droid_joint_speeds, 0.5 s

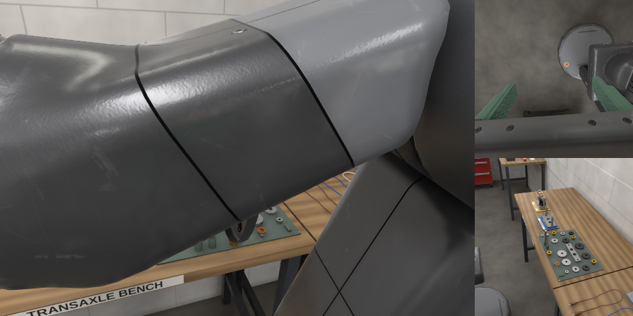R joints -80 1 84 0 95 80, 179 308 309, 0 0 -100, 0 -100 0, 110. Torso joints 429. Base. Camera -25 95 564, 82 -36 -45, -38 -92 6

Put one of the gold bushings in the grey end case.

[-0.01, 0.00, 0.00, 0.00, 0.00, 0.01, 0.00, 0.000, 0.153, -0.162, 0.000]
